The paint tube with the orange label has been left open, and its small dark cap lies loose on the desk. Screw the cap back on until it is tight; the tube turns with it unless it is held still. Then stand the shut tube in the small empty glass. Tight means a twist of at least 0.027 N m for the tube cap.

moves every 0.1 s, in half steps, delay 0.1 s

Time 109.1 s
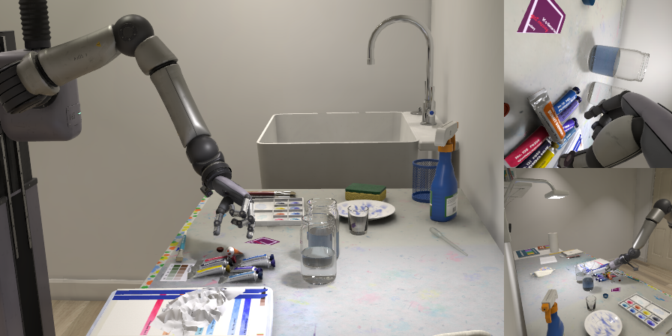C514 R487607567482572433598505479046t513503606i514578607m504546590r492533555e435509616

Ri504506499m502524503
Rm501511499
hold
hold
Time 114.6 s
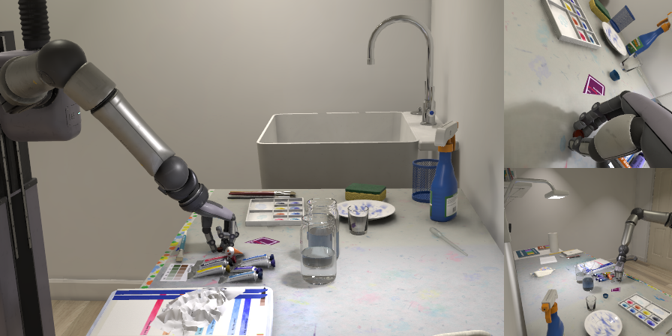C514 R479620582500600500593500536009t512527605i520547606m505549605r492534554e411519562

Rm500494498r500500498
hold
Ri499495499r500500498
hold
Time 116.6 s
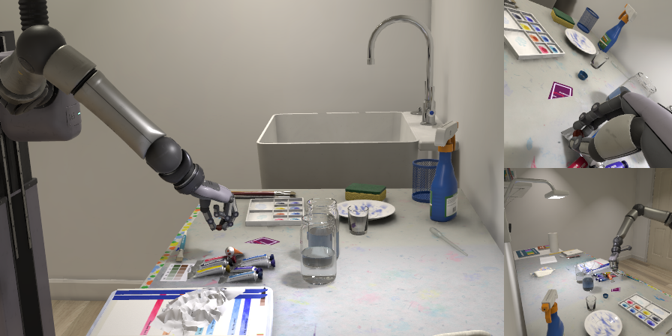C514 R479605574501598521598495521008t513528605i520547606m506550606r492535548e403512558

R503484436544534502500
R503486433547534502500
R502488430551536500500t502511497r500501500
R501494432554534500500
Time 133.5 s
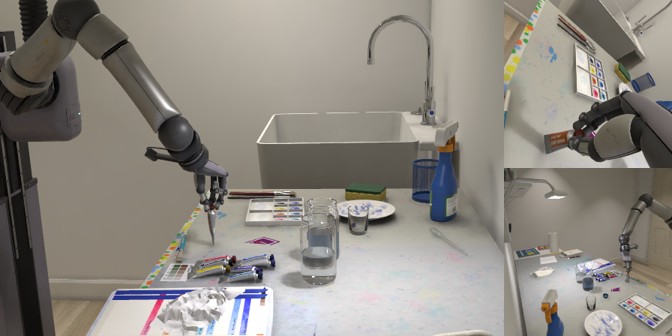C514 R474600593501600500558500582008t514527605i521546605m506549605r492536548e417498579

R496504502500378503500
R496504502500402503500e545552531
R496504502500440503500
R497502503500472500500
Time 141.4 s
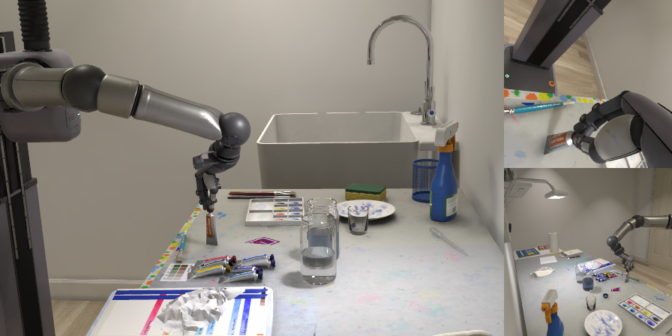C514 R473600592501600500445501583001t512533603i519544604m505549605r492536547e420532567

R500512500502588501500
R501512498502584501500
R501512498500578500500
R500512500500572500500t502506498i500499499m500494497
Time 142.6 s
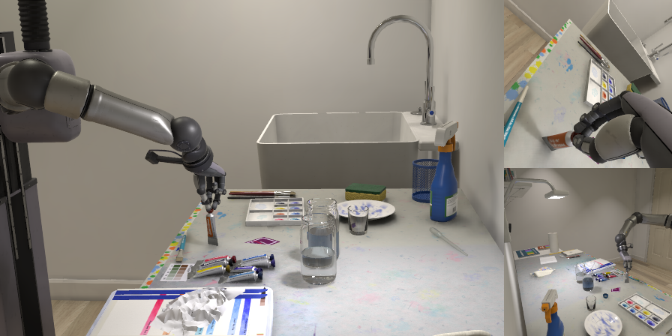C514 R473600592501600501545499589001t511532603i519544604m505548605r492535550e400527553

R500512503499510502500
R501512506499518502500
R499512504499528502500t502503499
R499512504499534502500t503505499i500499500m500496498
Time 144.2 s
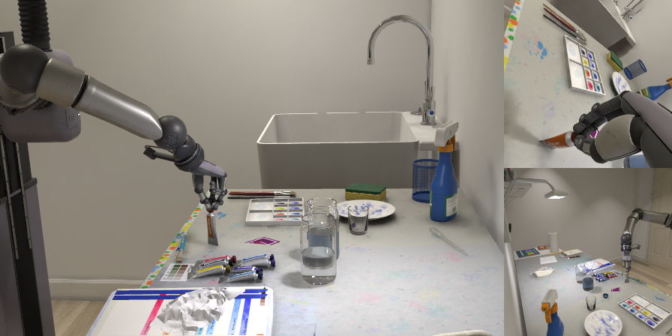C514 R474600593501600500575499566000t509533603i519544604m505548605r492536549e397520553

R511504512489472514500t504493502i501508502m500504500r500498506
R514504514483478517500t503492502i501510501m500505500r500498506
R513506516479488519500t503491502i501509501m500505501
R510506516475496521500t502492501i500504500m500503500
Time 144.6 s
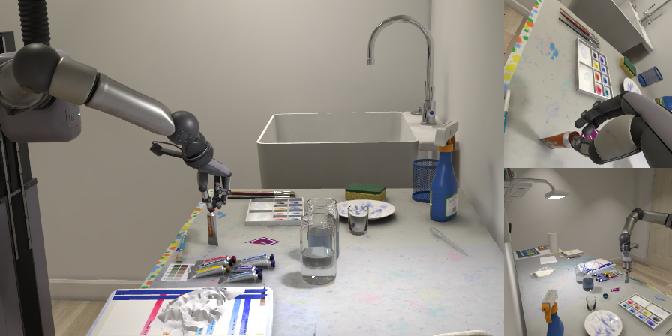C514 R476600594494600493566509575011t511528604i520552605m505552605r492533555e402520556

R508506512473500524500t502494501i500501500
R508508512473500524500
R505506509477500520500t502498500
R502504507486500512500t502500500
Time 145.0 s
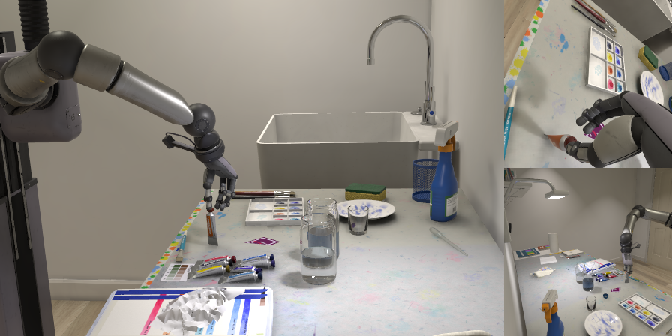C514 R477601595481596479563529572021t513521605i520554605m505554605r492533555e411515563

Rt501501500
Rt501503500
hold
Rt500504499
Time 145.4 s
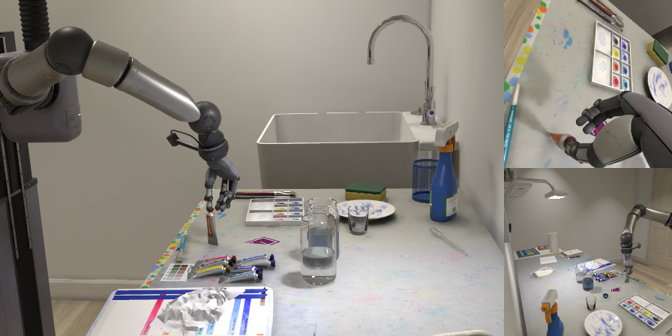C514 R477601595478594474562534571021t513521605i520554605m505554605r492533555e415513567

R500500503
Rt500504499
hold
hold
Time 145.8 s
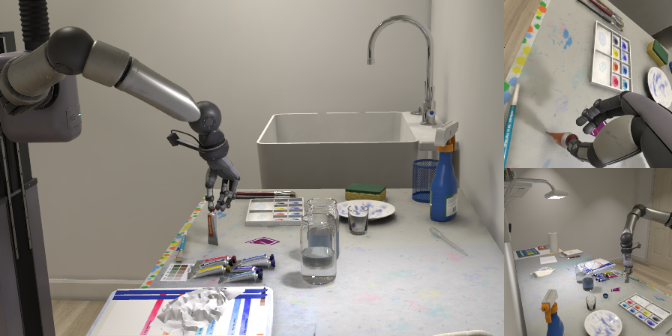C514 R477601595478594474562534571017t513524604i520554605m505554605r492533555e415513567

R499498502t501502500
R499494502
hold
R499494502t500500501
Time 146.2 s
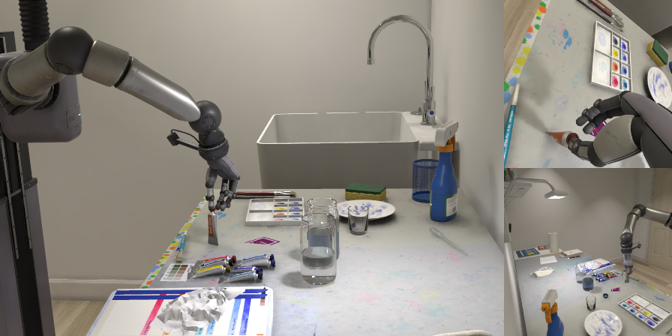C514 R477601595478594474562534571016t513526604i520554605m505554605r492533555e415513567

hold
hold
R499496502t500499500
R497498500
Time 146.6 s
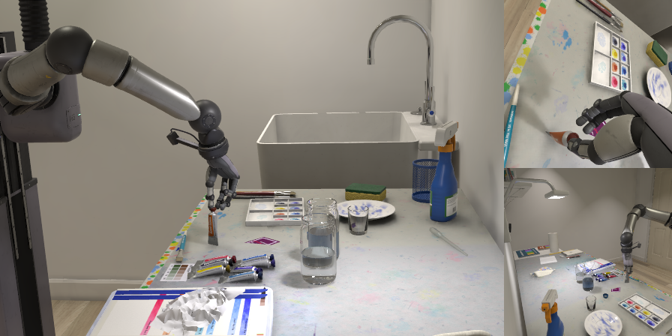C514 R477600595478594474562534571016t513526605i520554605m505554605r492533555e414513567

R494498498501500498500
R492500494507500495500
R489500491512500489500
R489502488518500484500
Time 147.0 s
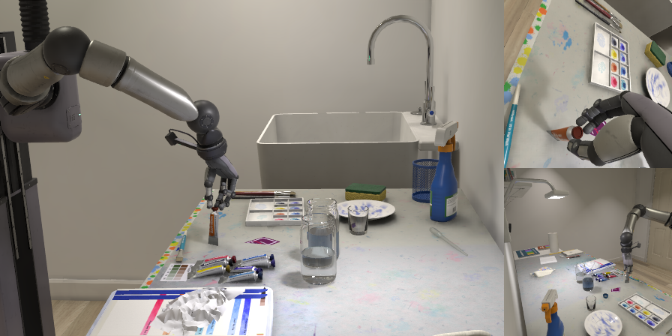C514 R476600595479595476562532572017t513525605i520554605m505554605r492533555e413513566

R489502488525500479500
R488504490527500476500
R489504491528500474500
R489502494527500476500
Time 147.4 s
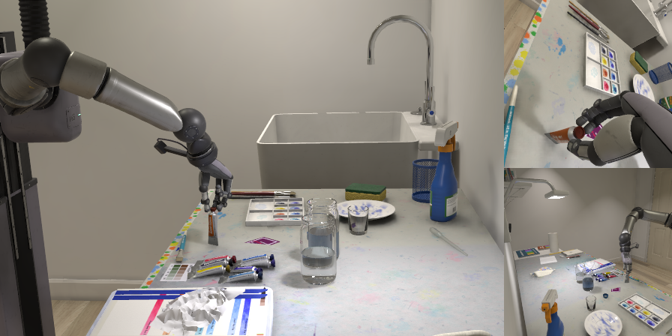C514 R475601593491599489565514575017t513525605i520554605m505554605r492533555e406518558

hold
R496498499510500490500
hold
hold
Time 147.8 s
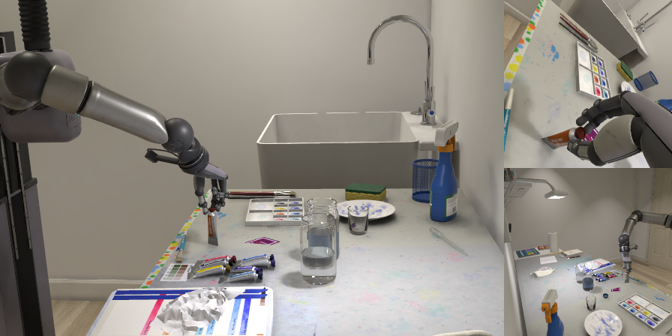C514 R474601593500600500565500576017t513525605i520554605m505554605r492533555e399523553

hold
hold
Rt500506500i500495500m500495500
R499498502
Ri500495500
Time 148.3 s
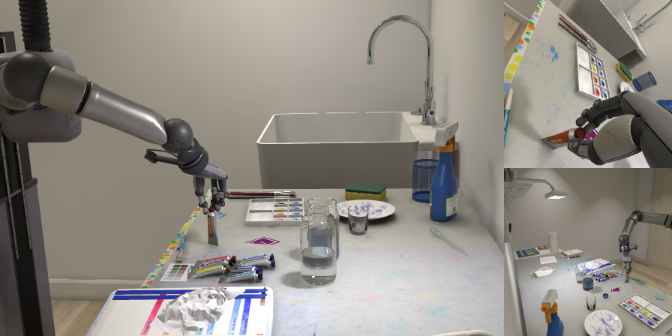C514 R474601593500600500565500576013t513527605i520552605m505552605r492533555e398524553

Rt499500500i500495500m500501500
Rt500505498i499498499m500498499
Rt500510497i499497499m500496498r500500498
Rt501509498i499499499
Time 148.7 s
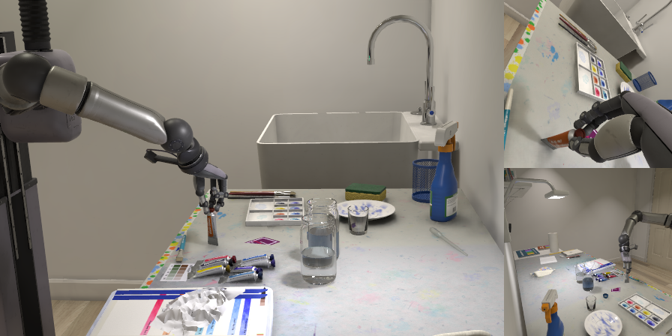C514 R474601592500600500565500576010t513528605i521549606m505552605r492533555e398524553

Rt501506498m500497499r500500497
hold
Rr500500498
Rm500496499r500501498e494510495
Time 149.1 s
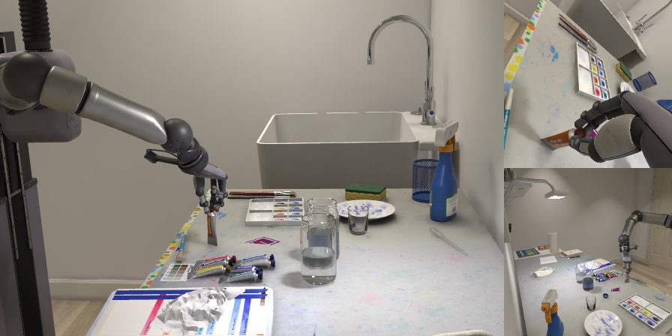C514 R474601592500600500565500576009t513529604i520550605m505552605r492533552e398524553

Re491518492
R499496502500496500500i499497499
R499490502500490500500r500501499
R500482500500478500500
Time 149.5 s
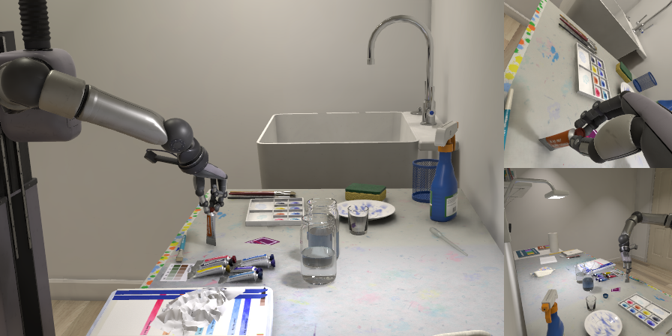C514 R474601592500600500565500576009t513529604i520550605m505551606r492534551e397526552

R500474500499468502500t500506498m500496498r500501499
R502470501500456500500t500507498r500500499
R503472503500444500500
R505474504500432500500
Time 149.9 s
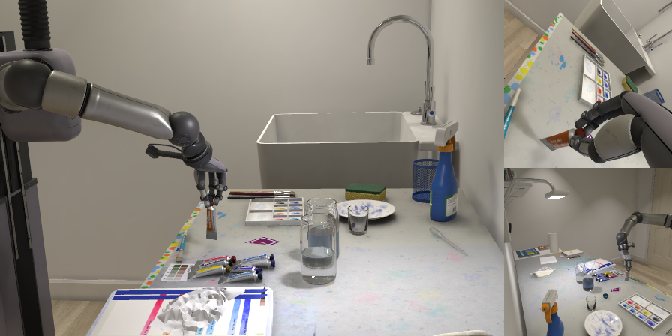C514 R474597592500600500549500587009t513529604i520550605m506551605r492535550e398527552

R507476503500420500500r500500499
R510476503500408500500
R512476504500396500500
R515476504500386500500
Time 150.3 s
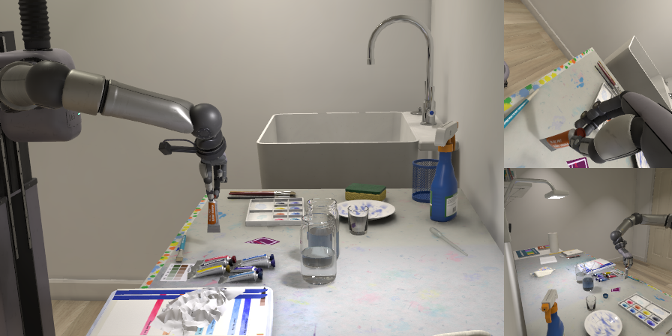C514 R476594592500600500505500600009t513529604i520550605m506551605r492535549e406528557

R516476505500378500500
R516478505500372500500
R516478505500370500500
R518478507499370502500
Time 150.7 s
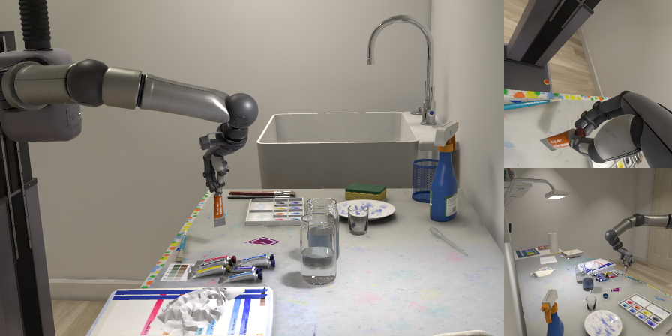C514 R479590593501600500440501580009t513529604i520550605m506551605r492535548e422529569

R521476506499370502500
R521478506499370502500
R523478506499368502500
R525478504499368502500
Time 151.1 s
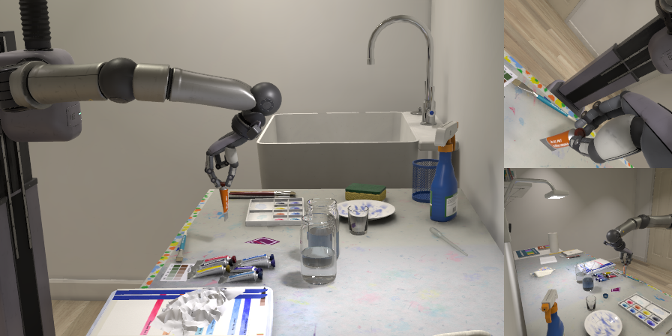C514 R482587593501600501402500518009t513529604i520550605m506551605r492535548e433530586

R527478504497368500500
R531480507498370499500
R532482508498370499500
R532482508496370499500
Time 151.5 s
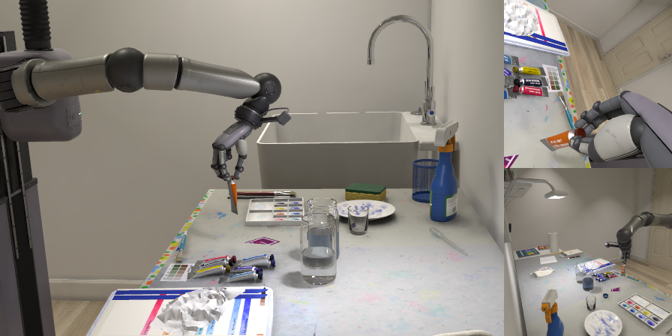C514 R487584594501600500416501446009t513529604i520550605m506551605r492535548e436526593

R532484508491370498500
R531486509487370494500
R531488512480372489500
R530492514474374484500e463458453
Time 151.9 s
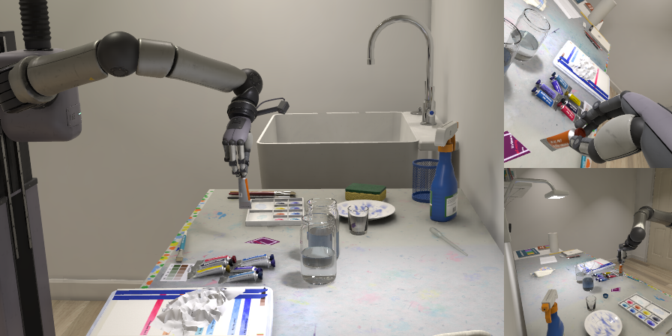C514 R492582595503600497466498406009t513529604i520550605m506551605r492535548e433517590

R530496517469376478500
R530500517466378472500
R532504518461380466500
R538506520460384460500
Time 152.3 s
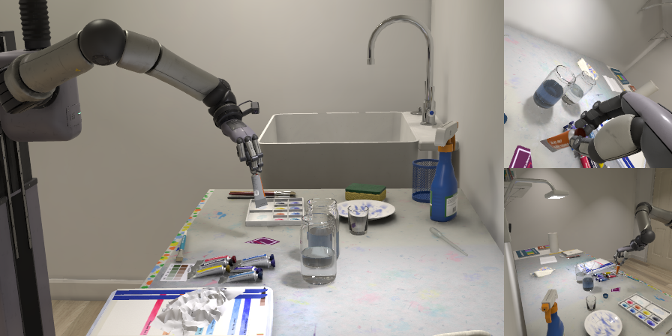C514 R499581596523596487542478412009t513529604i520550605m506551605r492535548e426511582

R557506522460384457500e474516456
R580506525464396461500
R604506524471418472500
R623502519481446485500
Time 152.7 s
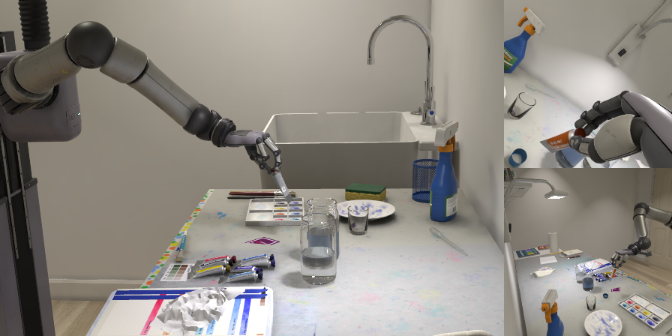C514 R510582600552585491576450459009t513529604i520550605m506551605r492535548e422511575

R634498518490470497500
R634494515495488506500t499507498i500497499m499496498
R622492514501496511500
R604490511503500515500
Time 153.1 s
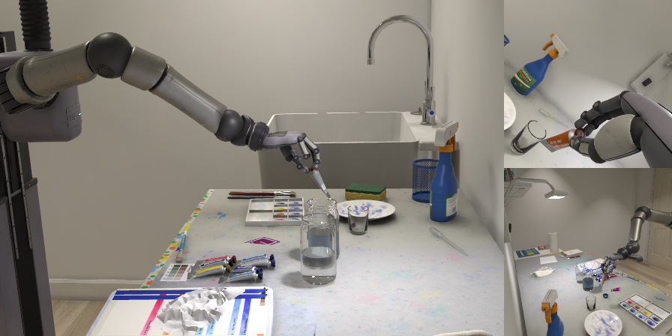C514 R532583602553585495582447478009t513529604i520550605m505551605r492535548e429517583

R583490508503502518500e540534591
R568488508502504517500e535544584
R555486508502502517500
R540488511503500512500
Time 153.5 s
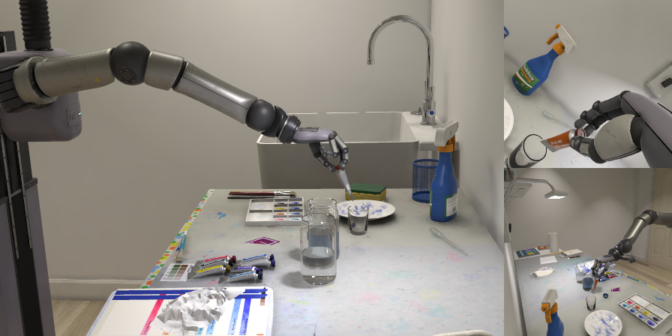C514 R545583603543590495587457476008t512529604i520550605m505551605r492535548e437523598

R522490510
hold
R500496503500498500500
hold
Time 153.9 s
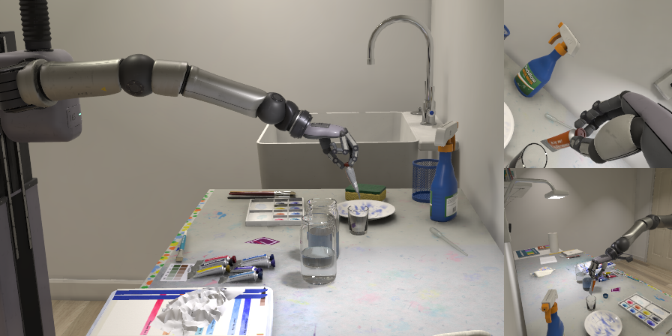C514 R549582604539592496589461476008t512529604i520550605m505551605r492535548e439530604

hold
hold
hold
hold
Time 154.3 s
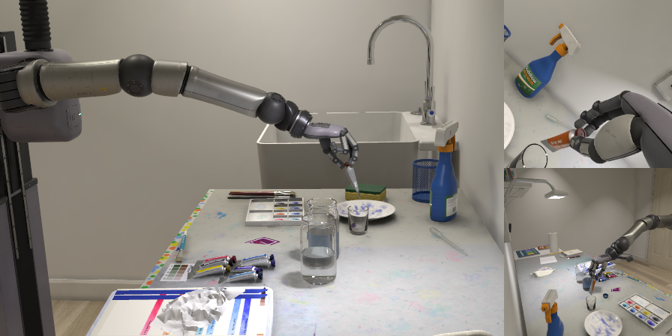C514 R549582604539592497589461477008t512529604i520550605m505551605r492535548e439530604

hold
R499506502e501506508
R499522502e502522507
R497542503e502540507
R499556502e502556504
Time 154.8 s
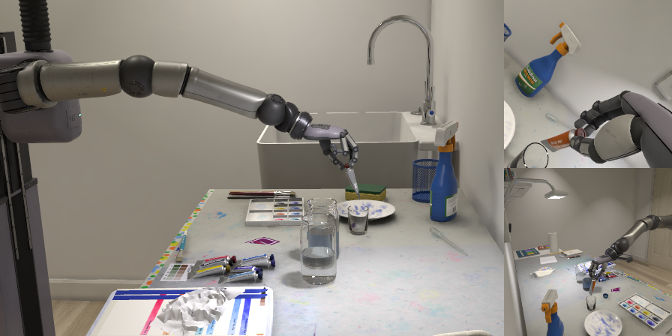C514 R549582604539592497589461477008t512529604i520550605m505551605r492535548e439531605

R499560502e500562500
R499554502e502558501
R497544500e500548497
R497528500e500534497
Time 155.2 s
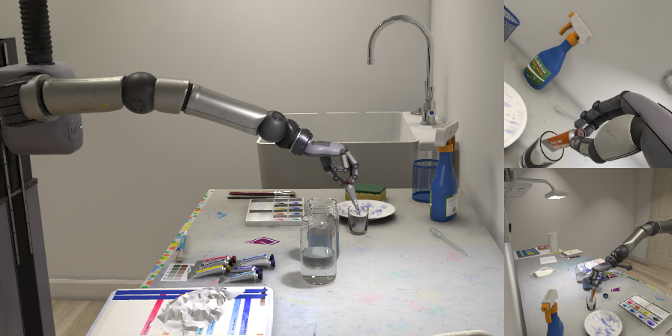C514 R549593604539592497589461477008t512529604i520550605m505551605r492535548e439540605

hold
hold
R497498503
hold
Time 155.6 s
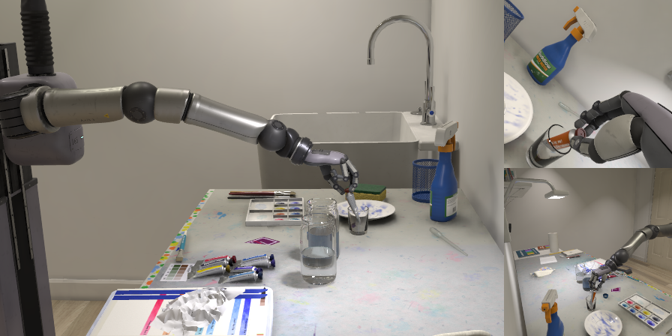C514 R549597604539592497589461477008t512529604i520550605m505551605r492535548e439544605

hold
hold
R499506502
R499514502500500497500
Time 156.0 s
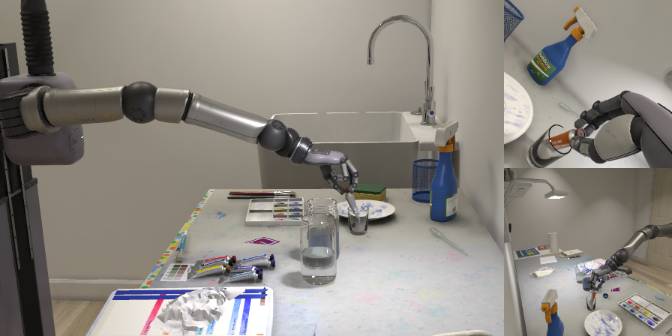C514 R549597604539592497589461477008t512529604i520550605m505551605r492535548e439544605

R499518502
R500516500
R500510500
R500506500
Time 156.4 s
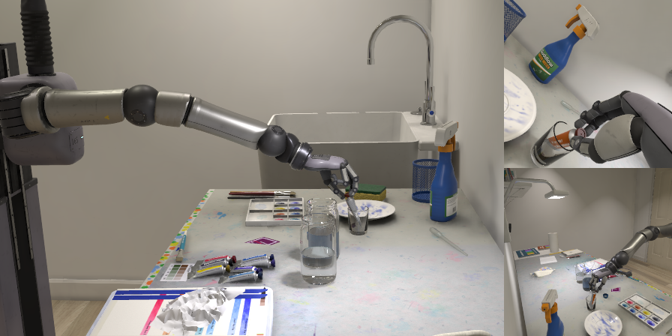C514 R549599604540591497589460477008t512529604i520550605m505551605r492535548e439546605

R499504502
hold
hold
hold
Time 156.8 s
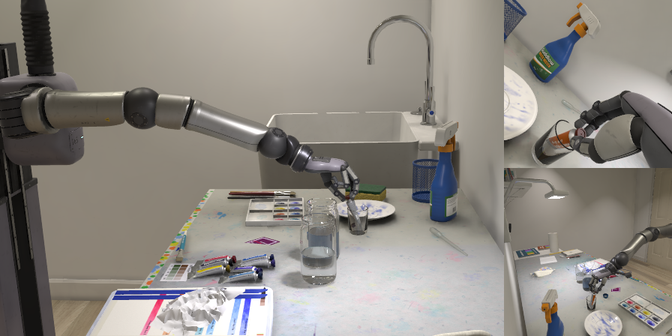C514 R549601604540591497589460477008t512529604i520550605m505551605r492535548e439548606

Rt501505499m500497499
Rt500502500i500499500m500499500
Rt500499500i500501500m500501500
Rt500498500i500502500m500502500
Rt500497500i500504500m500503500
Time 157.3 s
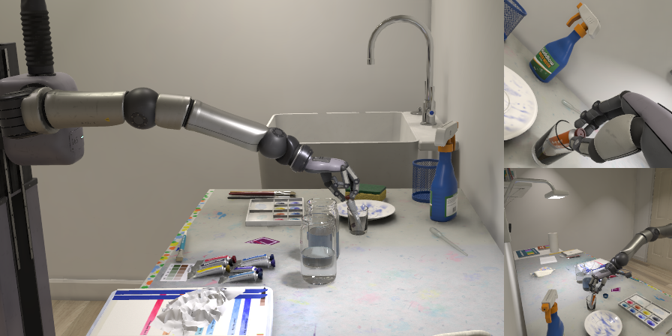C514 R549601604540591497589460477010t513528605i520550605m505551605r492535548e439548606

Rt500496500i500505500m500504500
Rt500489500i500511500m500511500r500499503
Rm500509500r500499505
hold
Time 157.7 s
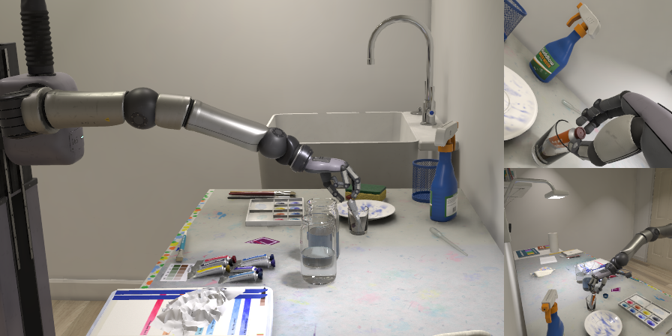C514 R549601604540591497589460477021t512523605i520556605m505557605r492535549e439548606

Rm501502500r500500504
hold
Rt500499500
hold
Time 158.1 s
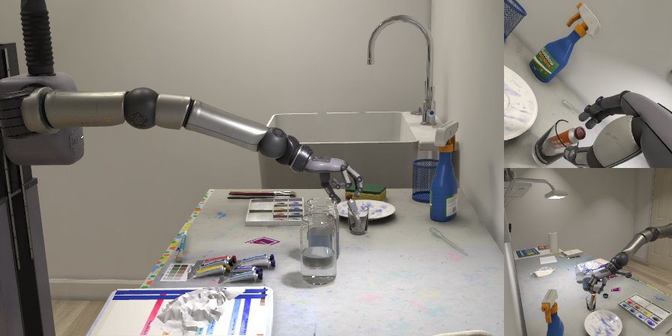C514 R549601604540591497589460477034t512516605i520563605m505563605r492534555e439548606

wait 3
R497496503
R496490502
R493480502
R489468501
R488456503
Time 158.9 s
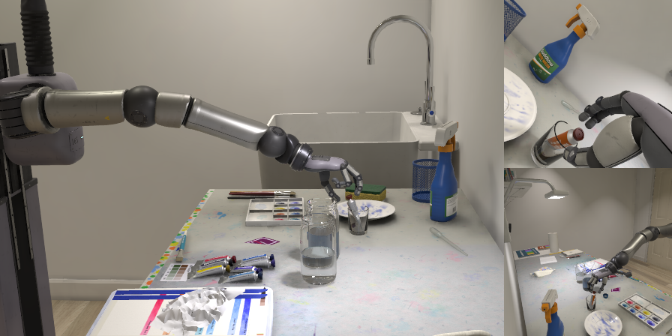C514 R549600604540591497589460477035t512516605i520563605m506563605r492534555e439546605

R483444502
R480434502
R475424503
R468416505
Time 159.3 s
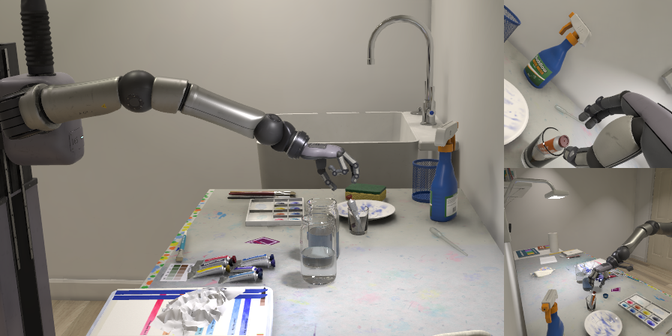C514 R547591604541591497589460477035t512516605i520563605m506563605r492534555e438537603

R457416506
R445422507
R443436508
R448450504
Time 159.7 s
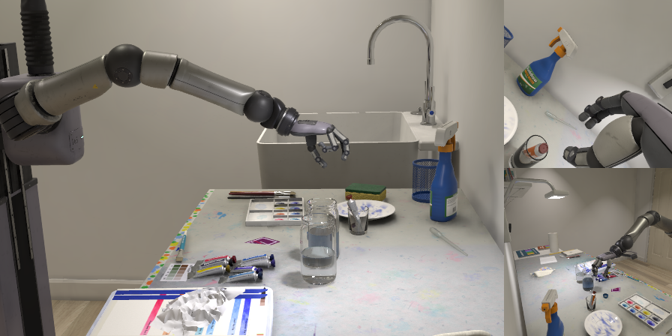C514 R541578605541591497588460477035t512516605i520563605m506563605r492534555e432522601

R463468504
hold
hold
hold
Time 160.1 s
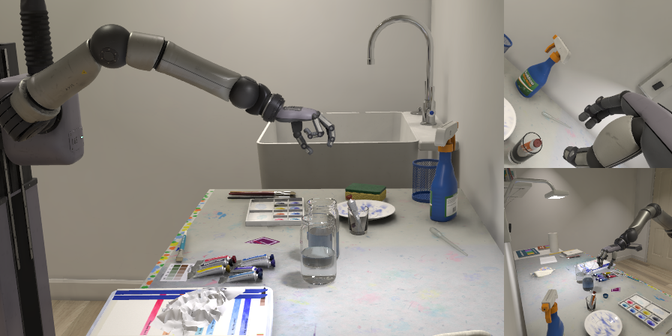C514 R535572605541591497588460477035t512516605i520563605m506563605r492534555e427513598

hold
hold
hold
hold
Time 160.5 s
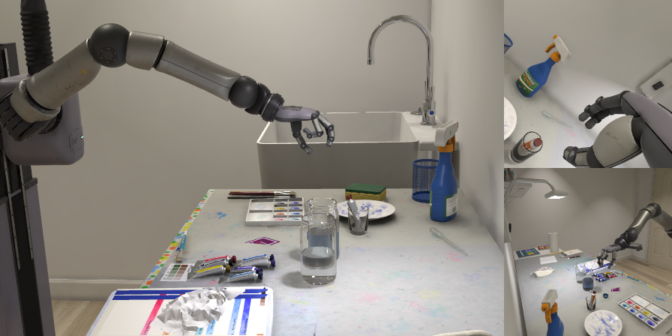C514 R534572605540591497589460477035t512516605i520563605m506563605r492534555e427513598

hold
hold
hold
